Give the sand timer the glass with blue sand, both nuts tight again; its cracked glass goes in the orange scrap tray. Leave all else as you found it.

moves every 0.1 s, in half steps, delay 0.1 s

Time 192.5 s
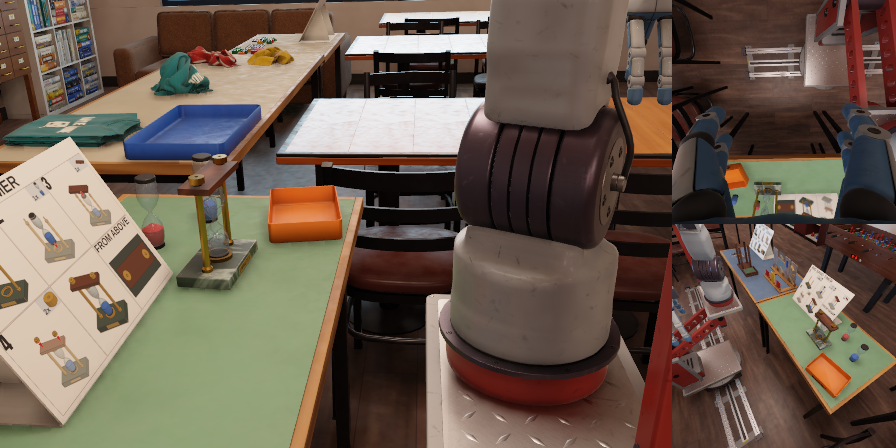C523 R602546480500600500487500401126t518426647i518574647m482574647r482426647e555443410

hold
B500497500
B500489500
B500478500
B500466500
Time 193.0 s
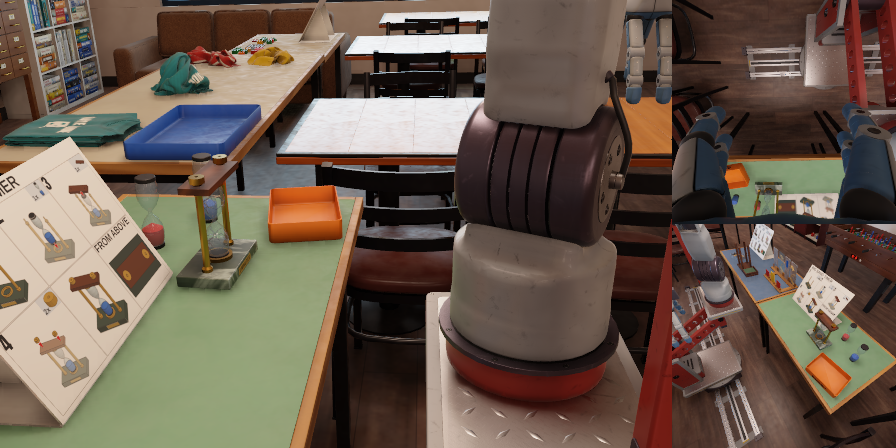C523 R603546484500600500487500401126t518426647i518574647m482574647r482426647e556443414

B500455500
B500446500
B500440500
B500435500
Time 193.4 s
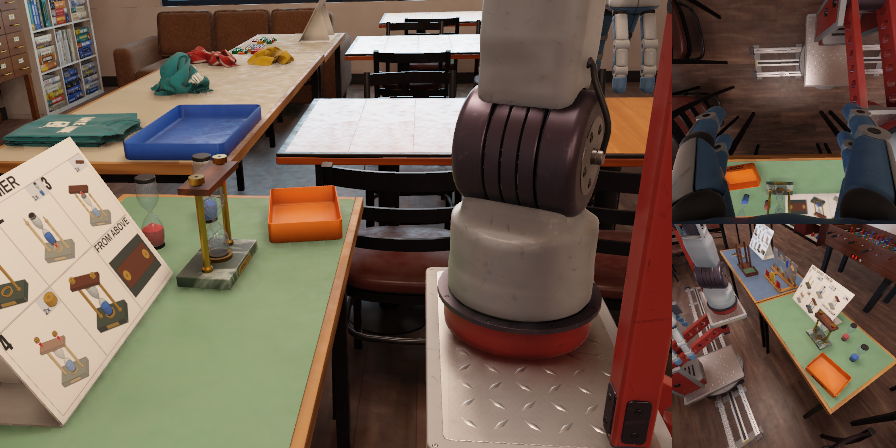C523 R606546505500600500487500401126t518426647i518574647m482574647r482426647e558443434

B500431500
B500429501
B500430501
B500433500
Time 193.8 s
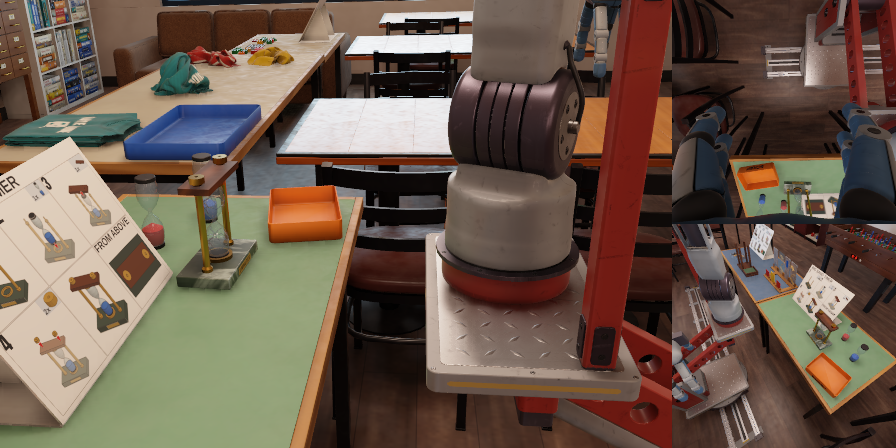C523 R609546534500600500487500401126t518426647i518574647m482574647r482426647e562443463

B500438500
B500444500
B500452500
B500461500
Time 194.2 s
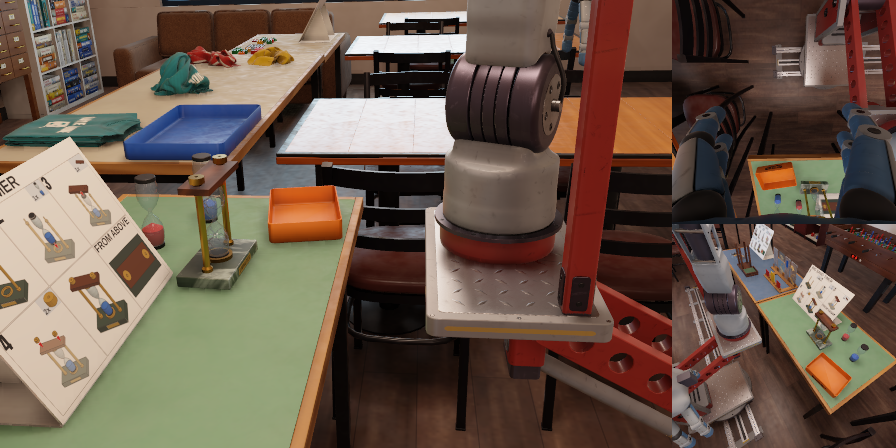C523 R612546558500600500487500401126t518426647i518574647m482574647r482426647e565443487

B500471500
B500482500
hold
hold
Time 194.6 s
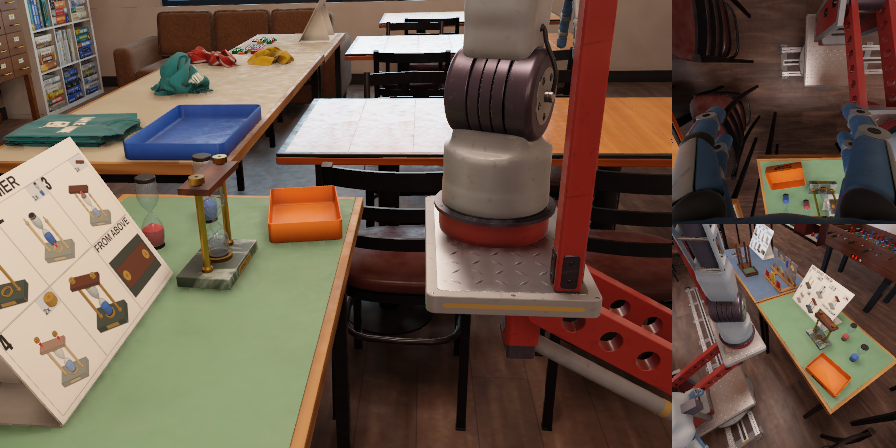C523 R613546566500600500487500401126t518426647i518574647m482574647r482426647e566443495

hold
hold
hold
R469502503500494500500t500502500i500498500m500498500r500502500
R433506505500486500500t500506500i500494500m500494500r500506500
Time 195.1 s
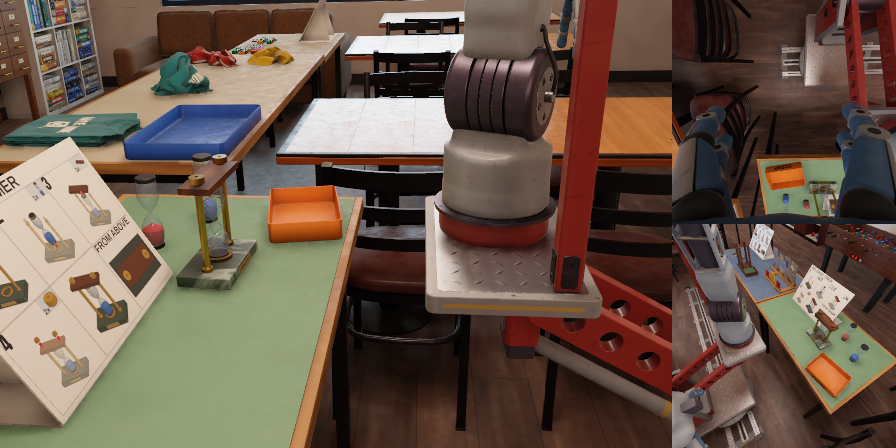C523 R613546566500600500488500401126t518426647i518574647m482574647r482426647e565443494

R396508506500478500500t500509500i500491500m500491500r500509500
R376512504500472500500t500510500i500490500m500490500r500510500
R362512500500466500500t500509500i500490500m500490500r500510500
R360514499499464502500t500507500i500490500m500490500r500510500
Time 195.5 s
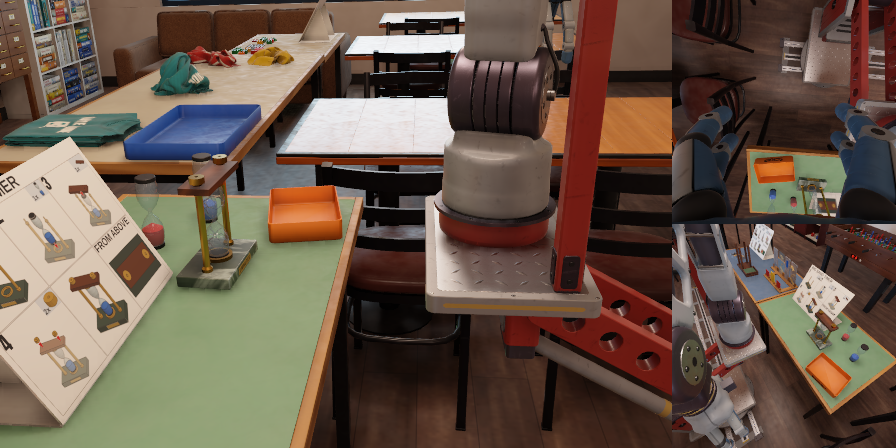C523 R591548567501600500504500400110t518437647i518563647m482563647r482437647e559442488

R359514498501462503500t500506500i500489500m500489500r500511500
R360514496501460503500t500505500i500489500m500489500r500511500
R359514493501458503500t500506500i500489500m500489500r500511500
R359514493499456502500t500507500i500489500m500489500r500511500
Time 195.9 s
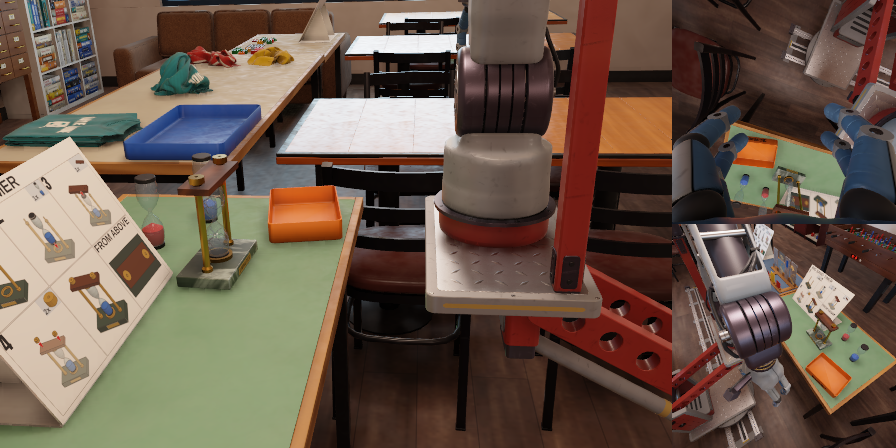C523 R562551566501600500532500405089t518445647i518550647m482550647r482450647e556442484

R357514489499456502500t500508500i500489500m500489500r500511500
R359516486501458503500t500508500i500489500m500489500r500511500
R360516484501458503500t500509500i500488500m500488500r500512500
R360516484501460503500t500509500i500488500m500488500r500512500
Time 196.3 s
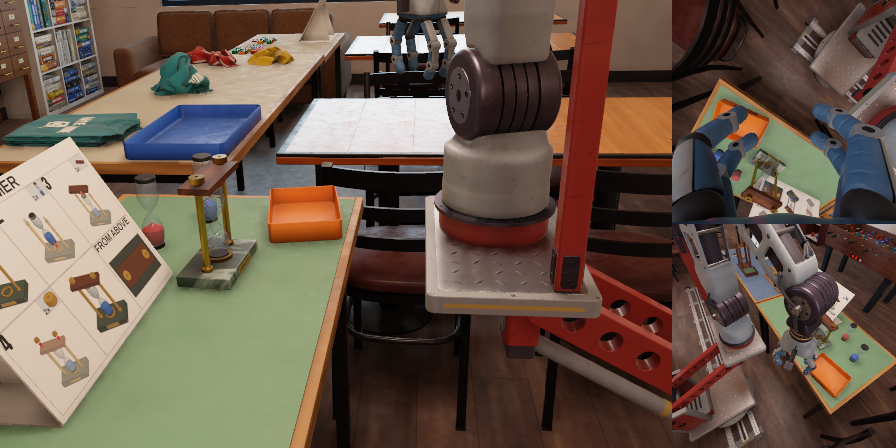C523 R533554564501600500559500419067t518455647i518537647m482537647r482463647e554442487

R360518481498462503500t500509500i500488500m500488500r500512500
R359518479498462503500t500509500i500494500m500494500r500506500
R361518477499464502500t500510500i500494500m500494500r500506500
R361518477501466503500t500511500
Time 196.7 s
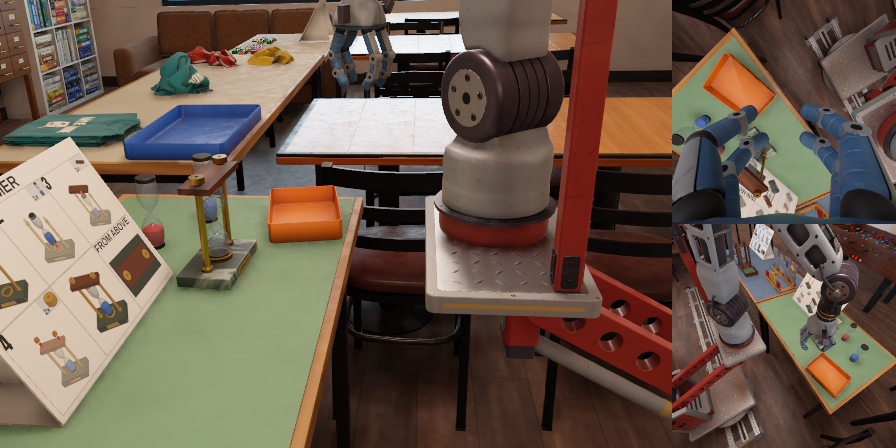C523 R504558560501600500579499438044t518466647i518525647m482525647r482474647e546443495

R360520474501470503500t500505499i500498499m500498499r500502499
R362522471499472502500t500510497i500485495m500485495r500515495
R362524468499474502500t500502500i500499500m500499500r500501500
R363526467499476502500t500501500i500499500m500499500r500501500
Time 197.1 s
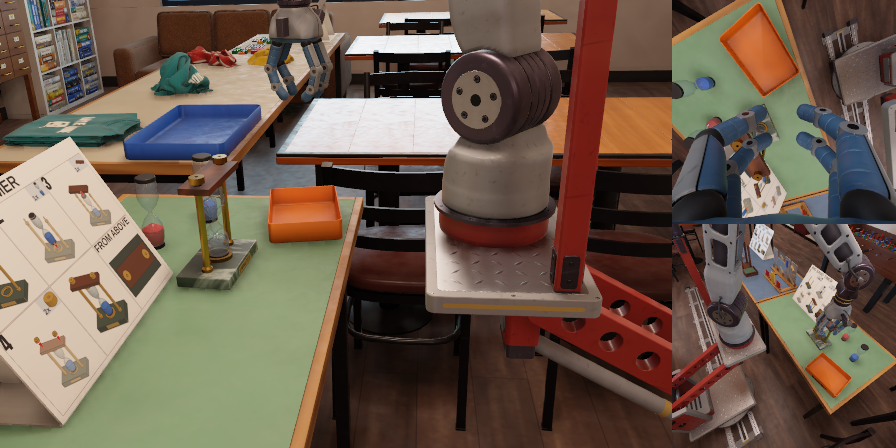C523 R476562554501600500590499456024t518477645i518517645m482517645r482483645e531447502

R365528463501480503500t500500501i500506502m500506502r500494502
R375532463501482503500
R401534468499486502500
R428534477499492502500
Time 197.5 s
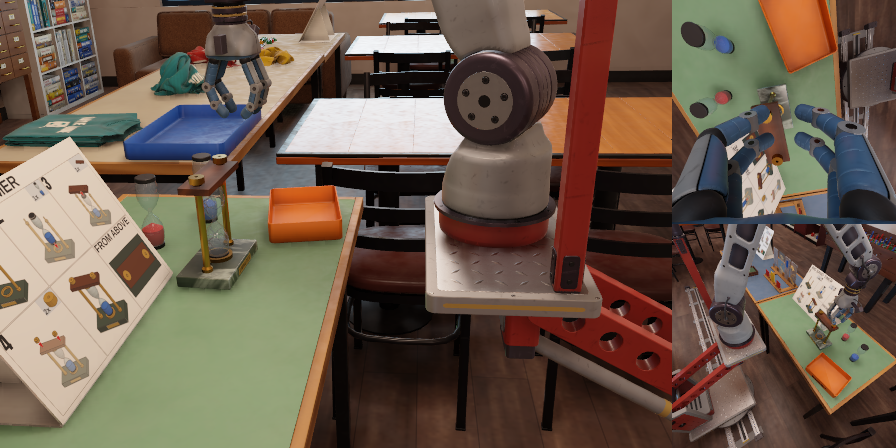C523 R450568547501600501595499469028t518477646i518521646m482521646r482479646e514453505

R462522488499496502500i500501500m500501500r500499500
R486510495
hold
hold
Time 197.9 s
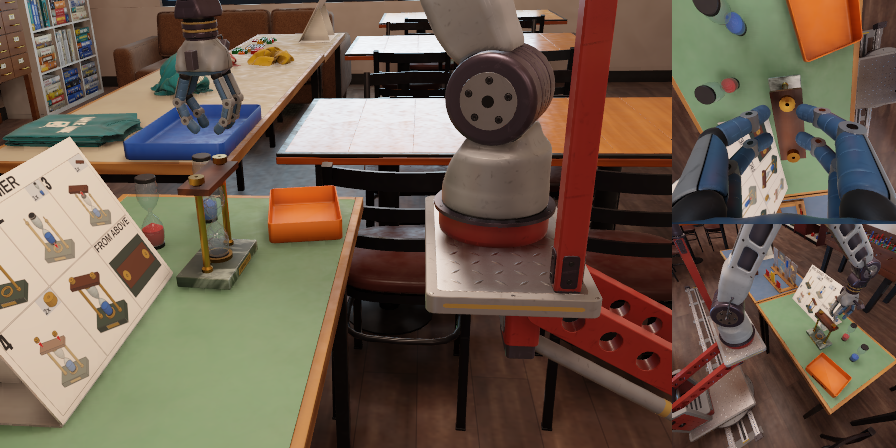C523 R443571544501600500596499472028t518478646i518522646m482522646r482478647e510455506

R507520505
R512540508499502502500
R512552508
R507548505502502501500t500501500i500499500m500498500r500502500
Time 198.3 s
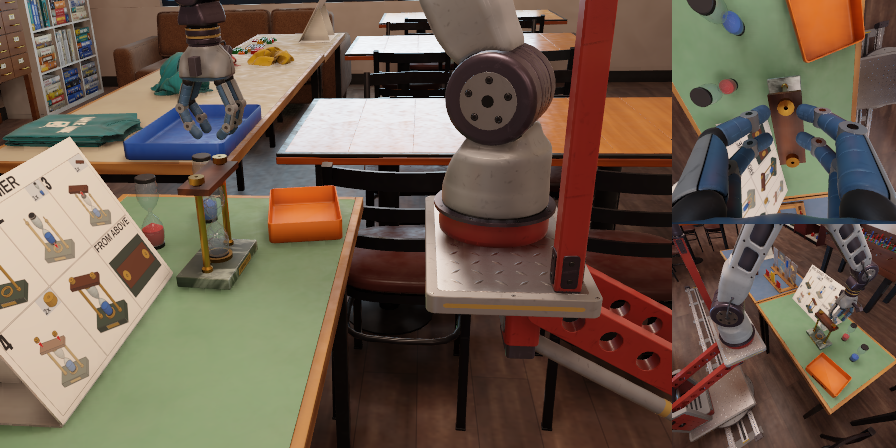C523 R444577545500600499596500471028t518478646i518522646m482522646r482478646e509457508

R502542501t500504500i500495500m500495500r500505500
R500532500
R500524500t500504500i500495500m500495500r500505500
R500518500t500504500i500495500m500495500r500505500
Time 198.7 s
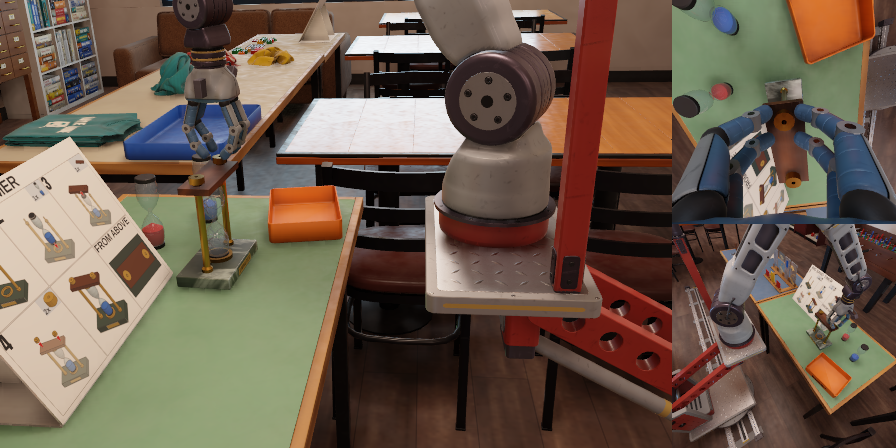C523 R445585546500600500596500471021t518481646i518518647m482518647r482482647e505459510

R500510500t500504500i500495500m500495500r500505500
Rt500504500i500495500m500495500r500505500
Rt500504500i500495500m500495500r500505500
Rt500504500i500495500m500495500r500505500
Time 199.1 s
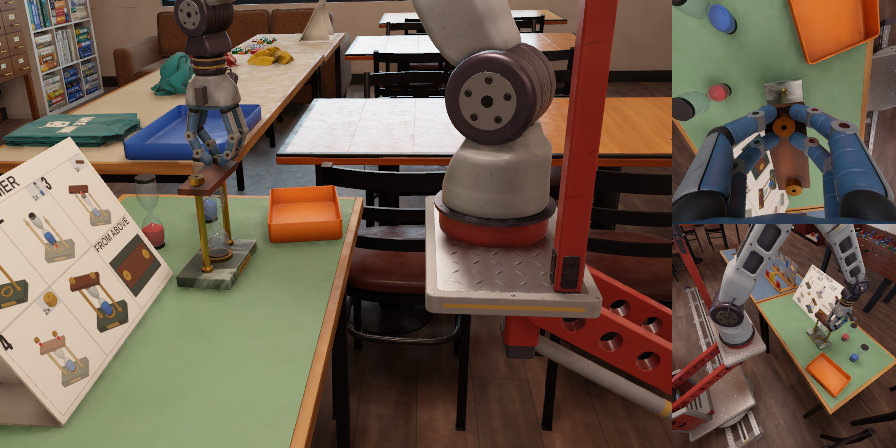C523 R445586546500600500596500471011t518486646i518513647m482512647r482488647e505460510

Rt500504500i500495500m500495500r500505500
Rt500504500i500495500m500495500r500505500
R500500500500492500500t500504501i500499500m500495500r500501500
R500500500500450500500t500504500
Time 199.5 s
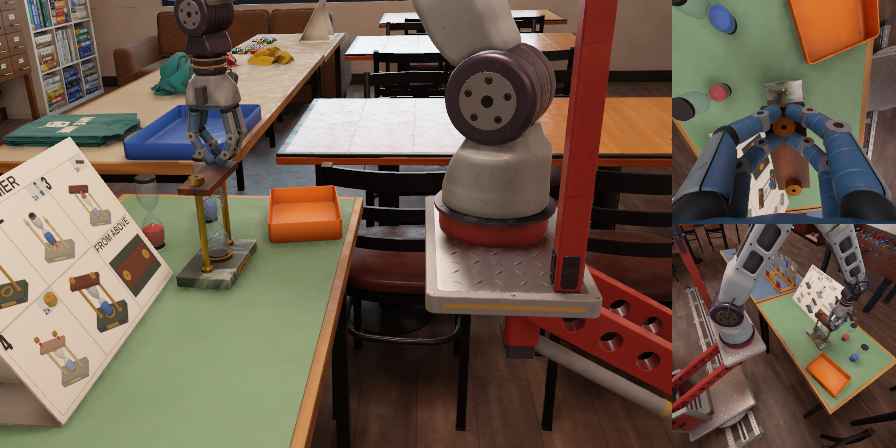C523 R445586545500600500596500471002t518491646i518509647m482508647r482492647e505460510

R500502500500406500500i500497499m500498499r500502499
R500502500500380500500t500504498i500491497m500493497r500509497
R500500500500374500500t500506497i500486495m500489495r500514495
R500500500500374500500t500508496i500484493m500486493r500516493
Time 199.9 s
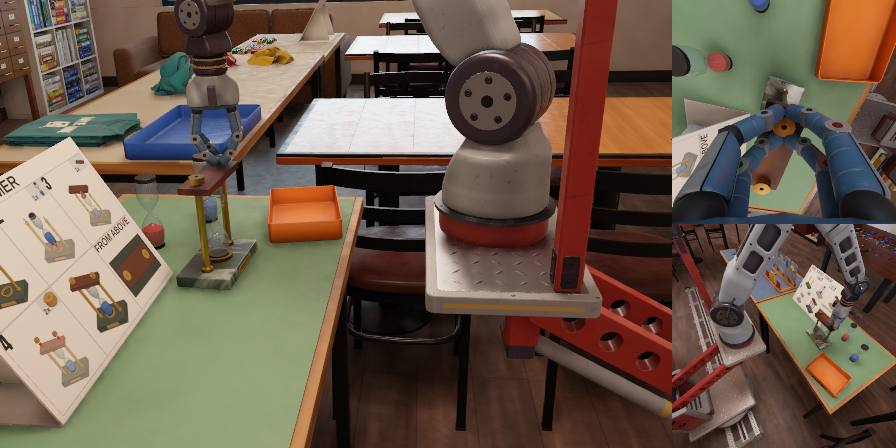C523 R445586546500600500593500536000t519494646i518507647m482505647r482493647e505460510

R500500500500374500500
R500500500500374500500m500486493r500515493
R500500500500374500500
R500500500500374500500
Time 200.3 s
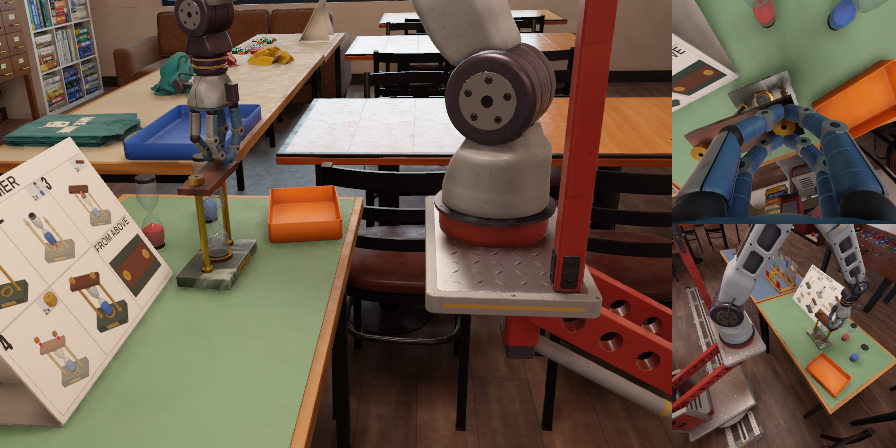C523 R445586546500600500530500595000t519494646i518506647m482505646r482494647e505460510

R500500500500374500500
R500500500500374500500
R500500500500374500500
R500500500500374500500
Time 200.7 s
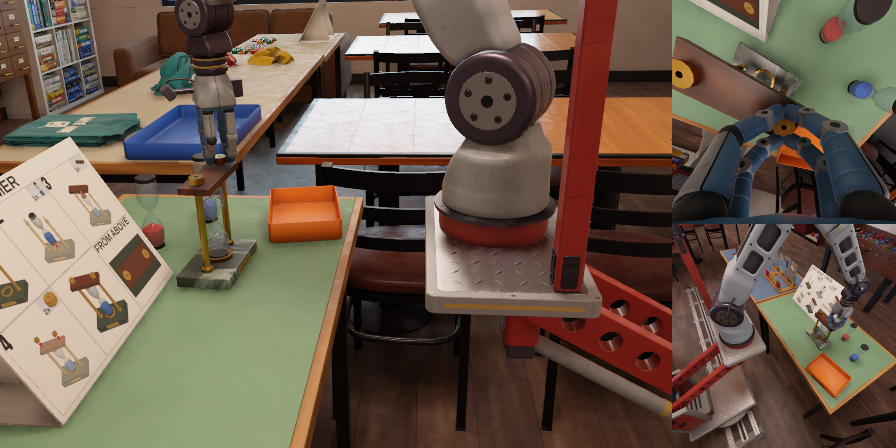C523 R445586546500600500444500583000t519494646i518506647m482505646r482494647e505460510

R500500500500374500500
R500500500500374500500
R500500500500374500500
R500500500500374500500
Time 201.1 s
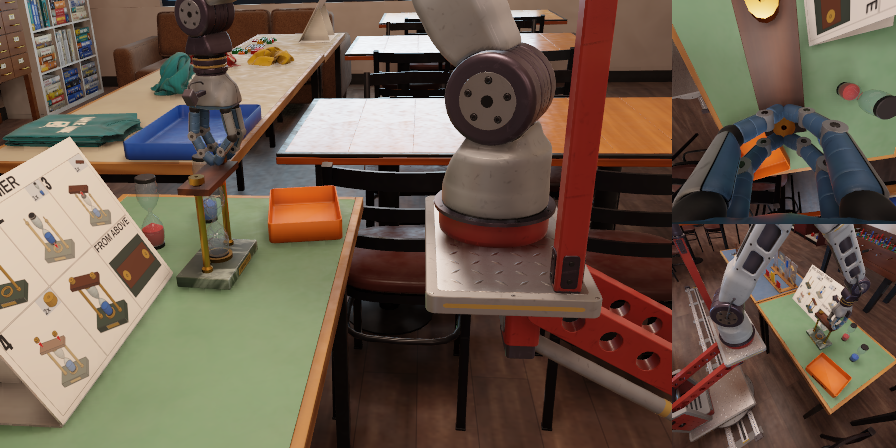C523 R445586546500600500400500508000t519494646i518506647m482505646r482494647e505460510

R500500500500374500500
R500500500500374500500
R500500500500374500500
R500500500500374500500
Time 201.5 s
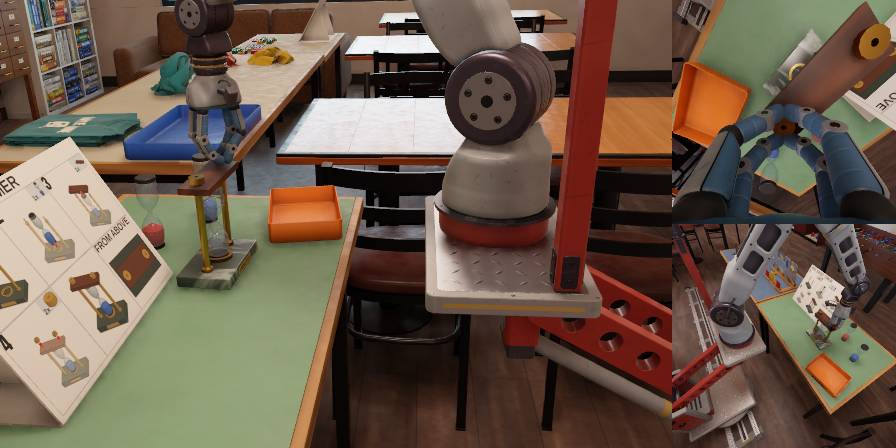C523 R445586546500600500431499427000t519494646i518506647m482505646r482494647e505460511

R500500500500372500500
R500500500502372501500
R500500500502374501500
R500500500500374500500t499503498i500492496m500492496r500509496
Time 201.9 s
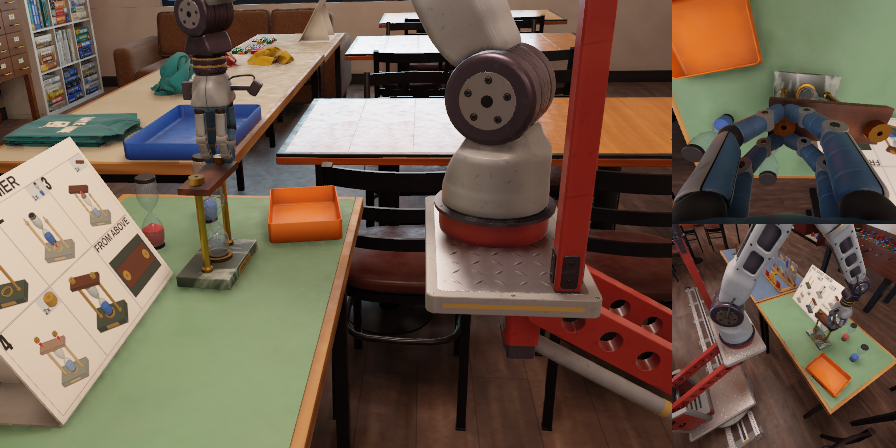C523 R445586546500600500514500401000t519494646i518506647m482505646r482494647e505460510

R500502500501382498500t499495500i500502499m500503499r500498499
R500502500500424500500t499489501i500510500m500511500r500490500
R500500500500470500500i500511500m500512500r500490500
Rt500492501i500511501m500512501
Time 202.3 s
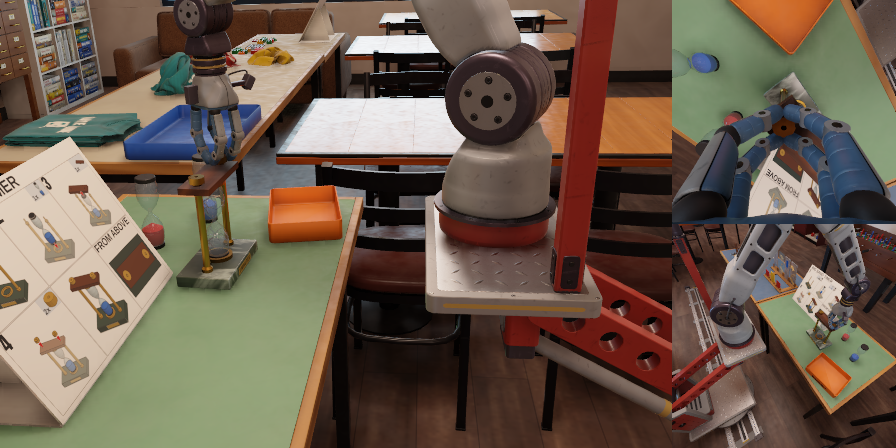C523 R445587546500600500573500431007t518487646i518511646m482510646r482489646e505460510

Rt500497500i500505500m500506500
Rt500499500i500501500m500501500
hold
R500500500500526500500
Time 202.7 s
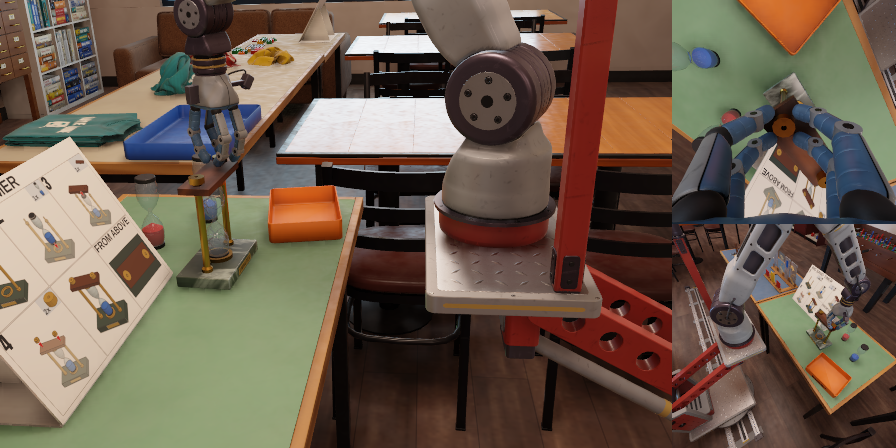C523 R445586546500600500573500432019t518482647i518517647m482518646r482483647e505460510

R500500500500574500500
R500500500500612500500
R500500500500624500500
R500500500500626500500
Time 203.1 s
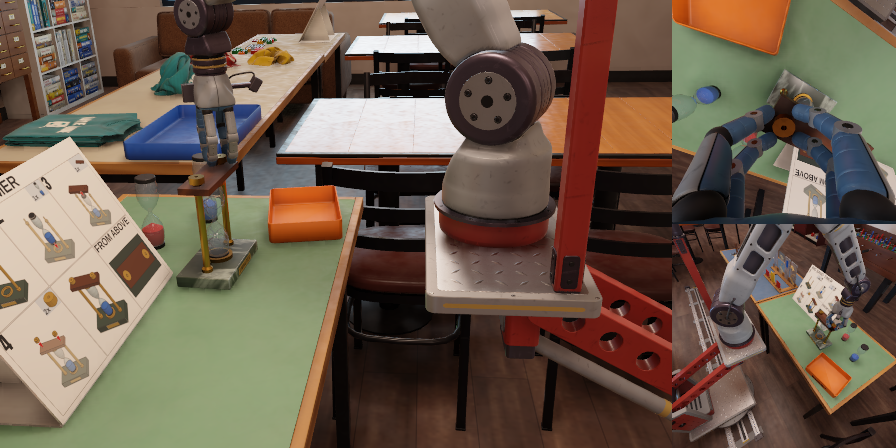C523 R445586546500600500515500401019t518483647i518517646m482517646r482483647e505460510

R500500500500626500500
R500500500500626500500
R500500500500626500500
R500500500500626500500
